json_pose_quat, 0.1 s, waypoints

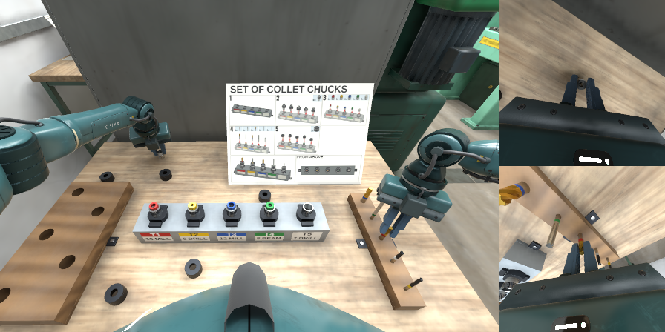R 356 -318 73, -23 12 -97, -49 -87 0, 9. L 682 317 32, 32 10 -94, 30 -95 0, 18. Base. Head 0 44. Camera 111 0 509, 72 0 -69, 0 -100 0
{"right": {"position": [0.356, -0.318, 0.073], "rotation": [0.031, -0.959, 0.250, 0.127], "gripper": 0.009}, "left": {"position": [0.682, 0.317, 0.032], "rotation": [0.028, -0.974, -0.150, -0.167], "gripper": 0.018}, "base": [0.000, 0.000, 0.000], "head": [0.000, 0.767]}

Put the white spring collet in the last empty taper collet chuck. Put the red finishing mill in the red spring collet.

{"right": {"gripper": 0.000}, "left": {"position": [0.682, 0.316, 0.046], "rotation": [0.029, -0.974, -0.150, -0.165], "gripper": 0.009}, "base": [0.001, 0.000, 0.000], "head": [0.002, 0.758]}
